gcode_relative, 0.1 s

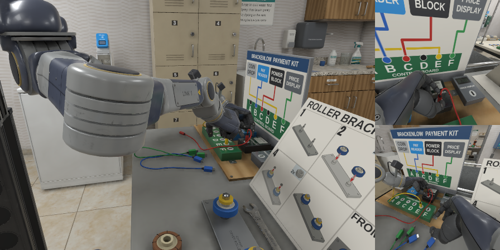R 510 -173 139, 7 57 -82, 99 -11 0, 15, tips 15 26 124, 15 68 125, 7 44 74, -10 40 66, -21 39 60. L 693 -81 72, -5 -64 -77, -99 15 -6, 11, tips 15 -29 124, 16 -65 125, 6 -44 71, -9 -40 64, -22 -39 59. Base. Camera 148 -778 426, 37 86 -35, 92 -39 0

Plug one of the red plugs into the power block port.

T2 G91 G1 X0.0 Y0.0 Z0.0 A0.0 B0.0 C0.0 S15.7
T2 M100 (index) -0.3 1.8 0.3
T2 M100 (middle) 0.3 0.0 1.1
T2 M100 (ring) 0.1 -0.1 1.9
